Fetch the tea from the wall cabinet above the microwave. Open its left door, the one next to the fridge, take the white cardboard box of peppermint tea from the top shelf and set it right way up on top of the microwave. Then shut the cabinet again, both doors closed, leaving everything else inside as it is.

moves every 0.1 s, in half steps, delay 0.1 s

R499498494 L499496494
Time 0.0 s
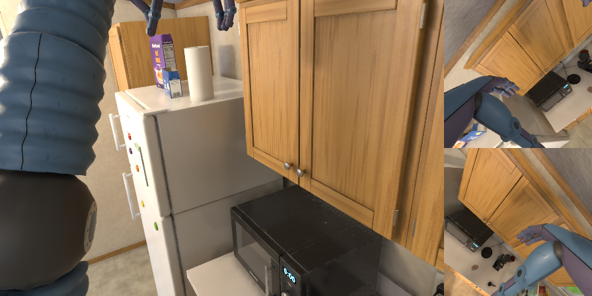C522 R485501399500600500590500544116t515473639i523611642m506611642r489611637e451541309 L435502468500600500410500456116t515527639i523389642m506389642r489389637e355554463

L498508498501500496500t500497501i500504500m500504500r500504500
R499496494 L495526503504498491500t500494502i500507500m500507500r500507500
L490552512509498484500t500491502i500510500m500510500r500510500
L490578520509496476500t500490501i500511500m500511500r500511500
L487594527510496469500t500491503i500511500m500511500r500511500
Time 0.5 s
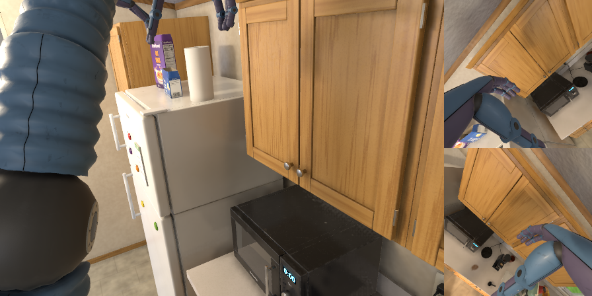C522 R485501399500600500590500544116t515473639i523611642m506611642r489611637e451541309 L435513471511599505412513454103t515517641i523400642m506400642r490399637e342564475

L489598527510496467500t500491501i500511500m500511500r500511500e417608594
L491600524508496468500t500489500i500511500m500511500r500511500e428614590
L494600522508498468500t500488500i500511500m500511500r500511500e435620582
L494600522506498468500t500495499i500511500m500511500r500511500e440628577
L492600522506498468500t500496500i500505500m500505500r500505500e447638574
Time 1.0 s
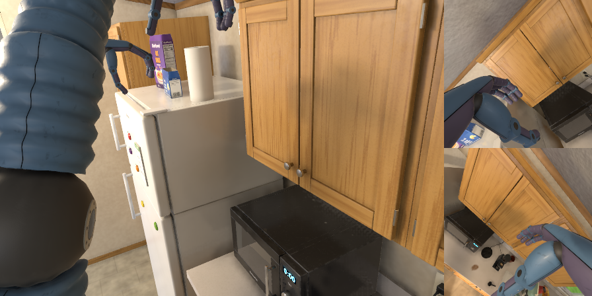C522 R485501399500600500590500544116t515473639i523611642m506611642r489611637e451541308 L434540480540591514422542454071t515504645i523417642m506417642r490417637e322594497

L491600526504498467500t500496498i500505500m500505500r500505500e455646570
L489602529502498467500t500493499i500503500m500503500r500503500e461654563
L490602531499498465500i500503500m500503500e471662557
L494604530499498465500t500495501
L500602531498500468500i500502500m500501500
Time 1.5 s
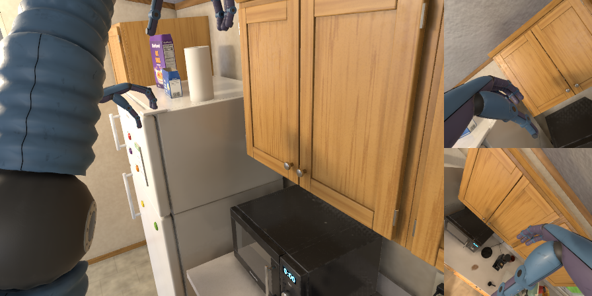C522 R484501399500600500590500544116t515473639i523611642m506611642r489611637e451541308 L434565488564575517438563453061t515499643i523423642m506422642r490422637e314625510

L504602530498500468500t500487502i499508499m500504499
L506600529495500466500t500498500i501500500m500501500
L510600531493500467500i500498500m500499500
L515598536491502467500
L522596538487502466500m500499500e497670476
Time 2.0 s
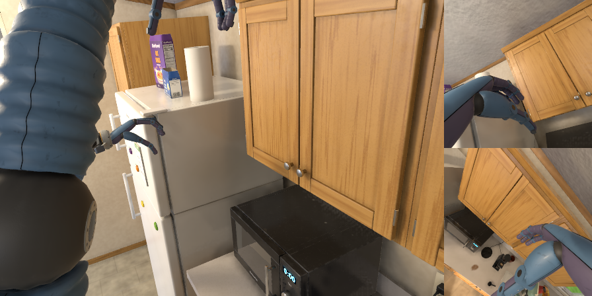C522 R485501399500600500590500544116t515473639i523611642m506611642r489611637e451541308 L438595499586550514463578449055t515494644i523424642m506423642r490422637e312680516

L533592540486502468500e496652468
L543586540484502471500
L557576540482502471500
L571568537478500474500
L579560529477500476500
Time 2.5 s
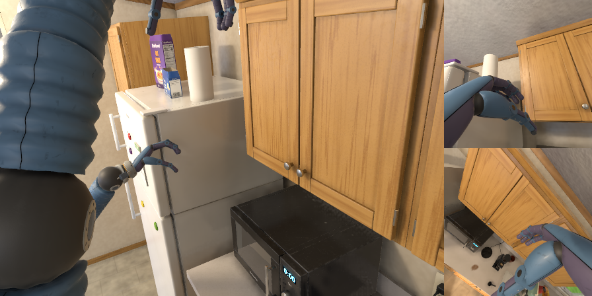C522 R485501399500600500590500544116t515473639i523611642m506611642r489611637e451541308 L452616510596526506484576437056t515494644i523423642m506423642r490422637e315709509

R499498494 L587552515475498476500
L586542501475494478500e551524512
L579532488476492482500e559510519
L573524479476492484500e575520518
L568518472479492486500e593532514
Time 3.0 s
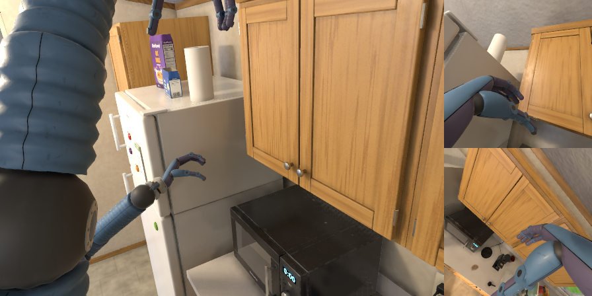C522 R485501399500600500590500544116t515473639i523611642m506611642r489611637e451541308 L474627511599509507500561420056t515494644i523423642m506423642r490422637e331715513

L564510465481490487500e604538510
L564510461481490487500e618548501
L567506458479490488500e639556491
L573502455477490486500e655558481
L580496449475488485500
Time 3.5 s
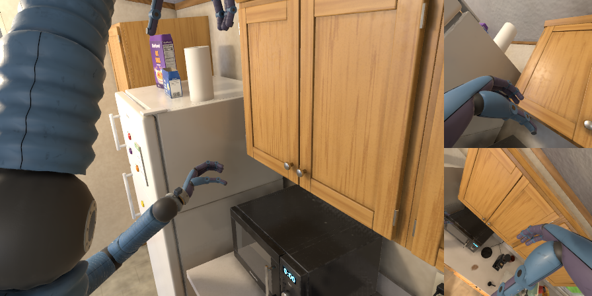C522 R485501399500600500590500544116t515473639i523611642m506611642r489611637e451541308 L492629502599498516515543411056t515494644i523423642m506423642r490422637e368727513

L585490446475486485500
L591480443472488483500e690530440
L591474443472488483500e681512434
L589470446472488483500e669498428
L586466448473488485500e656490424
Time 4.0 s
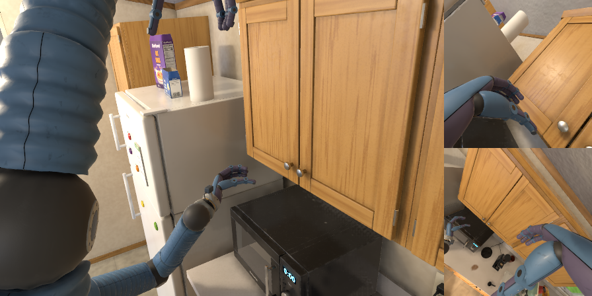C522 R485501399500600500590500544116t515473639i523611642m506611642r489611637e451541308 L517625488595489529530515406056t515494644i523423642m506423642r490422637e419733496

L571466455477490486500e625482432
L552472465484492489500e588484448
L529482480491496494500e547490470
L509490492
hold
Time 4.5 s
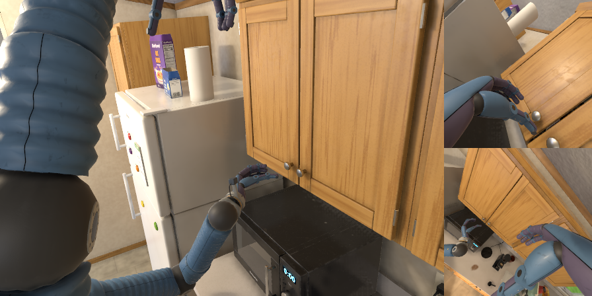C522 R485501399500600500590500544116t515473639i523611642m506611642r489611637e450541309 L529619482592486536536500407056t515494644i523423642m506423642r490422637e440729485

L498496498500500500500
Lt500499500
L510496498t500496500i500504500m500504500r500504500
L525494503t500495500i500505500m500505500r500505500
L536494507t500495500m500505500r500505500
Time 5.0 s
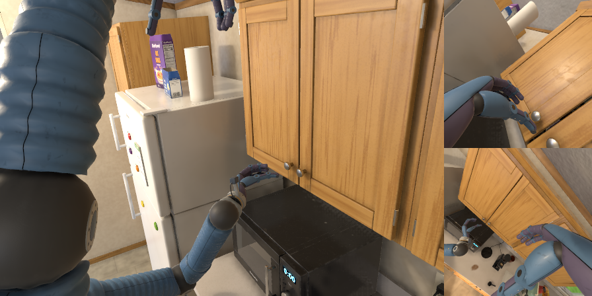C522 R485501399500600500590500544116t515473639i523611642m506611642r489611637e450541309 L531619483592486536536500407048t515490644i523426642m506426642r490425638e441729484

L543494512t499495500i500505500m500505500r500505500e509492496
L545492513t499495500i500505500m500505500r500505500e512488498
L546492515t500495500m500505500r500505500e513488495
L543494512t500495500i500505500m500505500r500505500e515492493
L539492511t500495500i500504500m500505500r500505500e513492495
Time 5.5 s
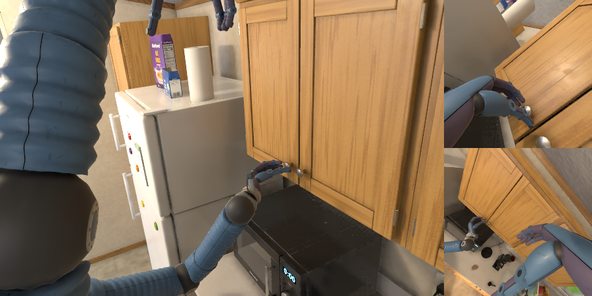C522 R485501399500600500590500544116t515473639i523611642m506611642r489611637e450541309 L544618487592486536536500407033t515481644i523433642m506434642r490433637e445726482

L525494505t500495500i500504500m500505500r500505500e507496496
L510496500t500498500i500501500m500501500r500505500e502500498
Lt500484500i499507497m500503498e500502498
Lt501471499i498514495m500506497
Lt501463497i498518493m500509496
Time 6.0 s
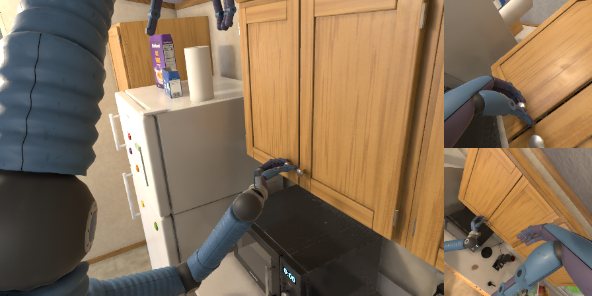C522 R484501399500600500590500544116t515473639i523611642m506611642r489611637e450541309 L547618488592486536536500407029t515479645i523435642m506435642r490439637e446725482

L500498500
Li498520493m500510496r500501500
Lm500511496
hold
hold
L490500502
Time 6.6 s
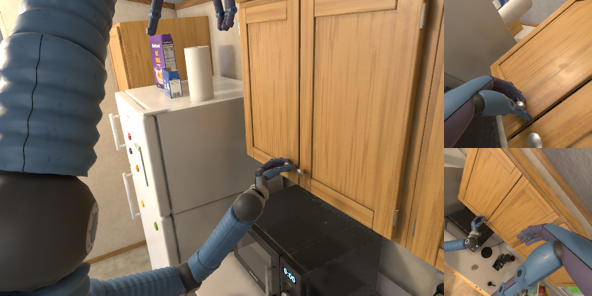C522 R485501399500600500590500544116t515473639i523611642m506611642r489611637e450541309 L548617487592486536536500407020t515471646i524436642m506436642r490440637e447725482

L482500500500502500500
L471500496500506500500
L458500492500508498500e472516514
L439500490500510498500e463520520
L424500487500514500500e454524523
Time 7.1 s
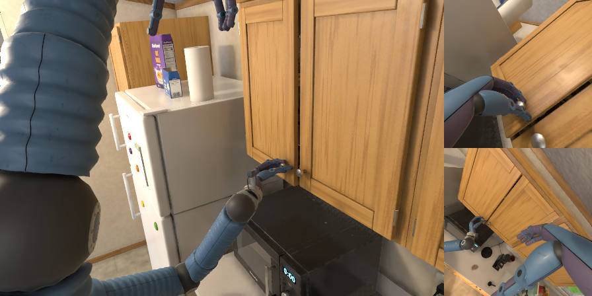C522 R485501398500600500590500544116t515473639i523611642m506611642r489611637e450541309 L542617485594486531531500405020t515471646i524436642m506436642r490440637e444726483

L415500490500518500500e446526525
L413500495500518500500e442524526
L414502499500518500500e438524527
L413500503500518500500e434522529
L414500507500518500500e431520530
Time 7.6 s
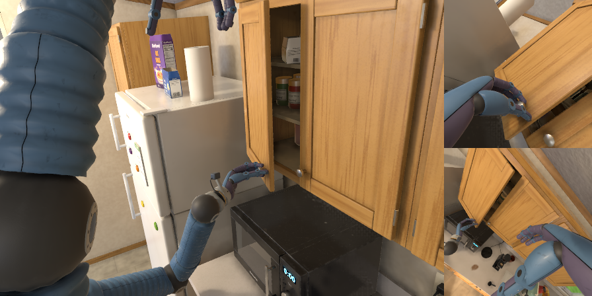C522 R485501398500600500590500544116t515473639i523611642m506611642r489611637e450541309 L519617481598486512513500401019t515470646i524437642m506436643r490440637e428733491

L413500511500518500500e426520529
L423500513500514500500t502470495i497516494m500509495e434518525
L440502514500510502500e445514519
L464500511500506502500e464510511
Le480506504
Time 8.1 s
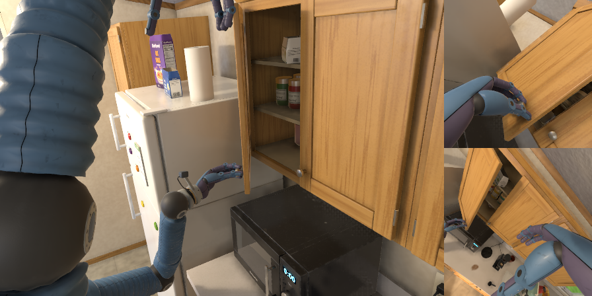C522 R484501399500600500590500544116t515473639i523611642m506611642r489611637e450541309 L502617482599486499499500400018t516468646i525437643m505435644r490440637e414736497

hold
hold
Lt501473495
L495502507t500487498i498508497m500505497
L493502507t500501500i499500500m500499500
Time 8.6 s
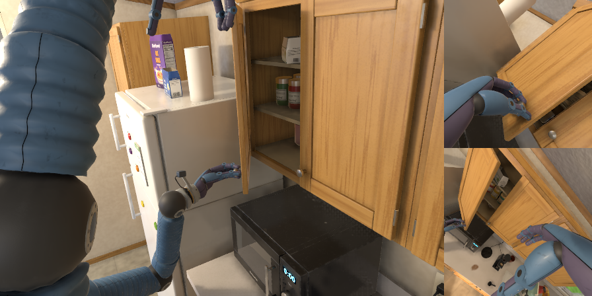C522 R485501399500600500590500544116t515473639i523611642m506611642r489611637e451541309 L502617482599486498498500400018t516468646i525437643m505435644r490440637e413736497

Li500499500r500499500
L495502505
L496500501t499497500i500499499m500500499r500498500
L495498497t499496500m500499499r500498500
Lt498500501i500495500m500495500r500494500
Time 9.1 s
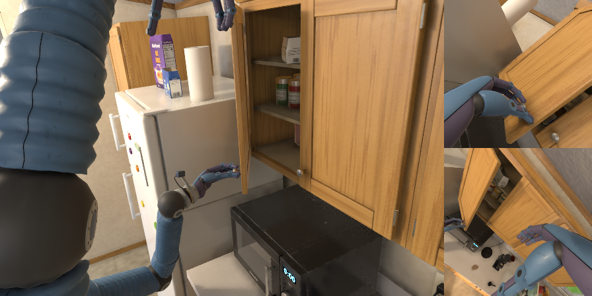C522 R485501399500600500590500544116t515473639i523611642m506611642r489611637e451541309 L501618483599486500500500400028t517477646i525434642m505433643r490438637e413736497

L493498495t497508499i499493500m500493499r500490500
L483500495499494496500t496516498i499491500m501492499r500488500
L473500489500486492500t497521496i499490500m501491499r500488500
L470496473502478489500t500516497i499490500m501491499r500489500e512510489
L475488458504472487500t501511498i500490500m500490500r500489500e532500486
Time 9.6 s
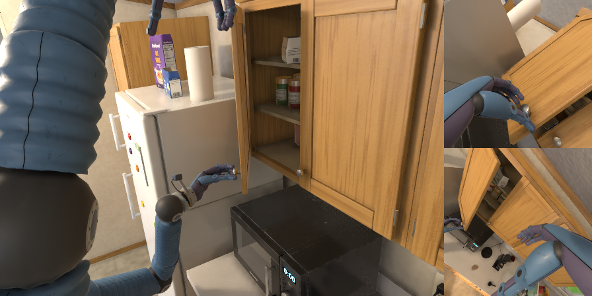C522 R485501399500600500590500544116t515473639i523611642m506611642r489611637e451541308 L496618482598482509509500400061t513497643i523421642m506421642r490422638e414737496

L492476440506468487500t501509499i500489500m500490500r500489500e563484477
L510464427506466487500t501510499i500489500m500489500r500489500e588468472
L517460421506466487500t500510501i500489500m500489500r500489500e597458466
L517462423507466486500t501509500i500489500m500489500r500489500e600472448
L516460425507466486500t500512498i500489500m500489500r500489500e606494420
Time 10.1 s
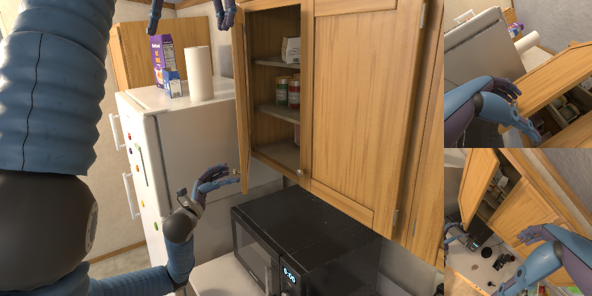C522 R485501399500600500590500544116t515473639i523611642m506611642r489611637e451541308 L497610466587469537539502408092t515511643i523404643m506404642r490404638e438729487

L518462427508468488500t500511498i500491500m500491500r500490500e606508395
L528464427508470488500t500508498e592504398
L543470428508474490500
L567486446505492493500
L587506466500512498500e521512461
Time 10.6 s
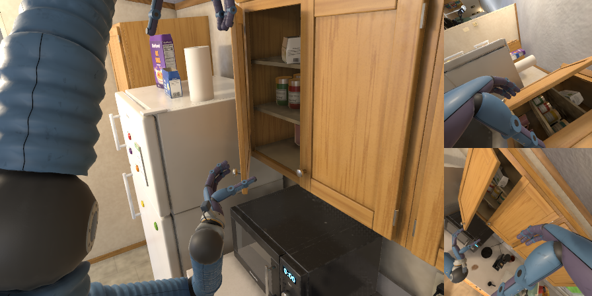C522 R485501399500600500590500544116t515473639i523611642m506611642r489611637e450541309 L507602449574459553559502420112t515522641i523395643m506395642r490394638e460727464

L595520487494524501500e506522470
L588520503492526502500e500520480
L556506538493514504500e491510504
L521492573495500505500e488508511
L491480589497490505500
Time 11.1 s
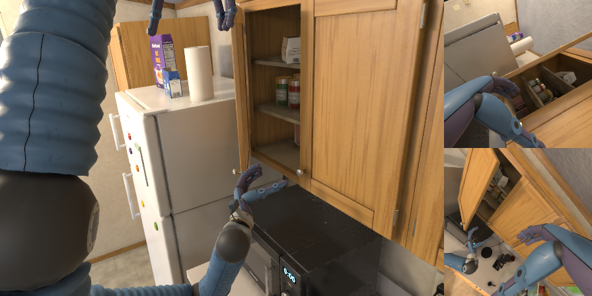C522 R485501399500600500590500544116t515473639i523611642m506611642r489611637e450541309 L526605455581463545548499412112t515522641i523395643m506395642r490394638e460730461

L477480590496484503500
L471476589496482503500e481486538
L467474592496484503500e476482545
L458472584498486502500e476482545
L447470574498486502500e478484541
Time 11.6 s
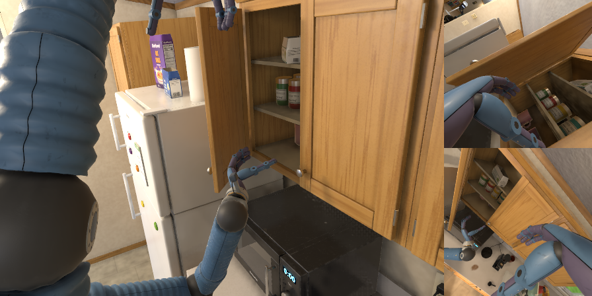C522 R485501399500600500590500544116t515473639i523611642m506611642r489611637e450541309 L518600480575467558561498420112t515522641i523395643m506395642r490394638e456726471

L437468562498488500500e476486542
L431466551500492500500e473486540
L429468543500494500500e473490536
L429470543500494500500e471492536
L429472541e468492535
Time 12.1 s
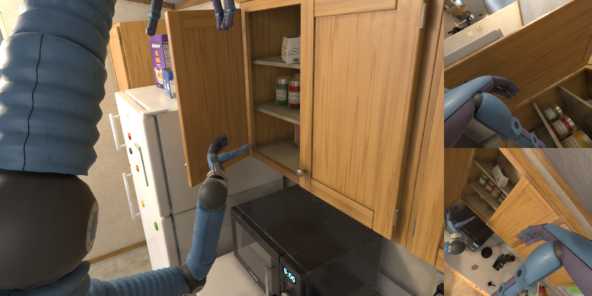C522 R484501399500600500590500544116t515473639i523611642m506611642r489611637e450541309 L502593495571468563566498425112t515522641i523395643m506395642r490394638e451723479

L431476540e466496533
L436476539e467496531
L444478536e471496528
L451480532e473498526
L461482528e476498521
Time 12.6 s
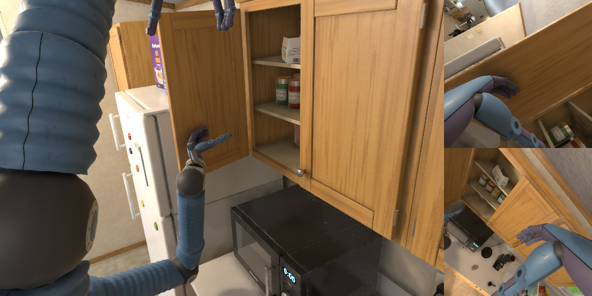C522 R484501399500600500590500544116t515473639i523611642m506611642r489611637e450541309 L484588507570468564567498426112t515522641i523395643m506395642r490394638e441720490

L468484525
L475486519
L483486516
L490482510
L509470494500504502500e509478504
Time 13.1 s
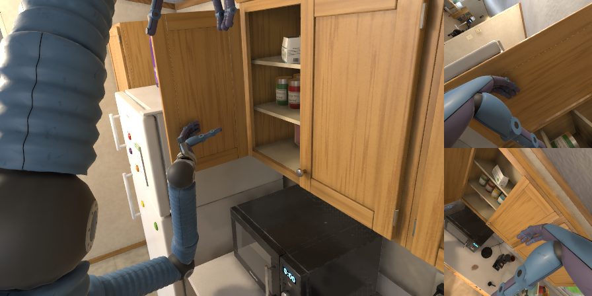C522 R485501399500600500590500544116t515473639i523611642m506611642r489611637e451541308 L479585513570468564567498426112t515522641i523395643m506395642r490394638e439718492

L530454478501508504500e528460498
L548434466499512504500e549442490
L558422464499514506500e556426485
L557410468500514508500e553414488
L553404477498516511500e549408488
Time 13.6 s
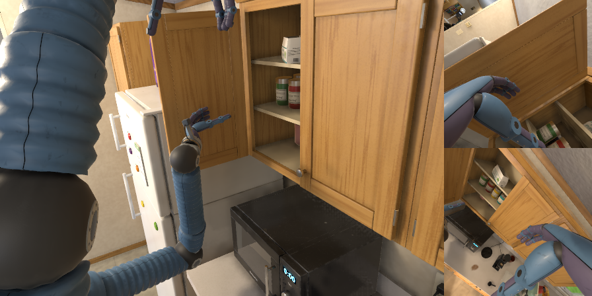C522 R485501399500600500590500544116t515473639i523611642m506611642r489611637e451541308 L492568507578472556559500419112t515522641i523395643m506395642r490394638e451700490

L547400489498516513500e541404490
L542398494498516513500e535400489
L540396496498516513500e532400486
L542396496499516515500e529400482
L544398493501516514500e523400481
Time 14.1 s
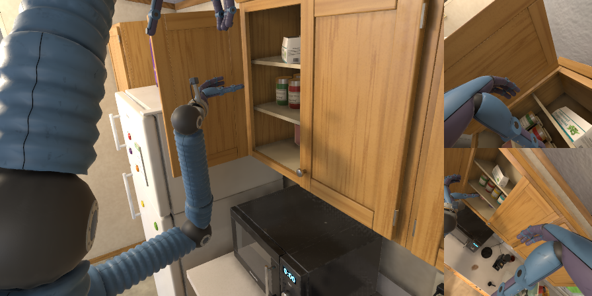C522 R484501399500600500590500544116t515473639i523611642m506611642r489611637e450541309 L505542505588484545546505411112t515522641i523395643m506395642r490394638e461671486

L540402494500514512500e515408483
L530420496500512510500e506424489
L522444496501508506500
L509470496501504504500
hold
